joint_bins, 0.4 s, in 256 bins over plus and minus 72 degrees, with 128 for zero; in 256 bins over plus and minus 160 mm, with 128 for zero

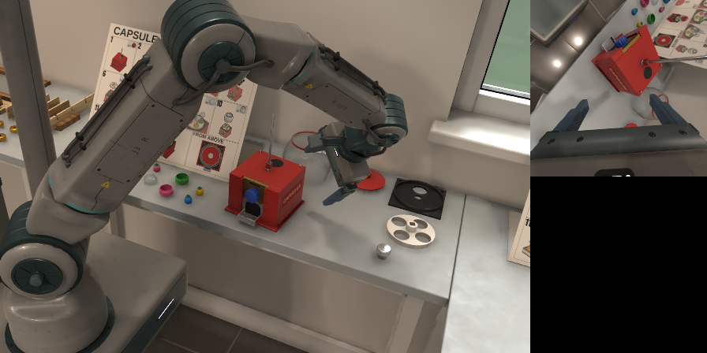R joints -31 32 18 94 28 65 -16, 343 440 143, -47 32 -82, -60 57 57, 104. Torso joints 395. Base. Camera 535 -426 718, -28 78 -56, 92 38 7

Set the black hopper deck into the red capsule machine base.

123 133 132 114 100 117 87 241 128 128 128 128
